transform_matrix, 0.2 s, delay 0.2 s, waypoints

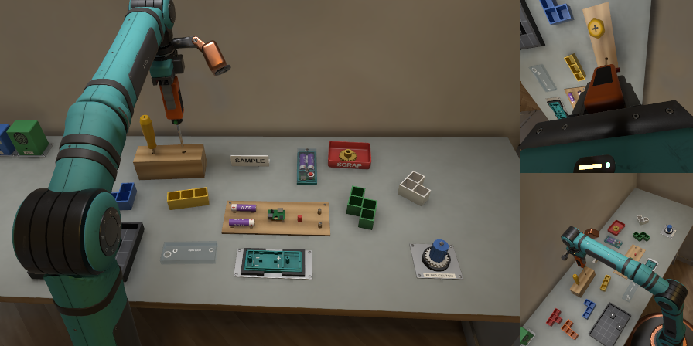R 216 630 248, 0 0 -100, 16 99 0, 42. Base. Camera 308 -332 846, 9 73 -68, 98 -17 -5
matrix: -0.987 0.160 0.001 0.216 0.160 0.987 -0.004 0.630 -0.002 -0.003 -1.000 0.248; gripper: 0.042
base: 0.000 0.000 0.000

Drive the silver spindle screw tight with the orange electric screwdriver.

matrix: -0.987 0.163 -0.003 0.263 0.163 0.987 0.003 0.590 0.003 0.002 -1.000 0.275; gripper: 0.032
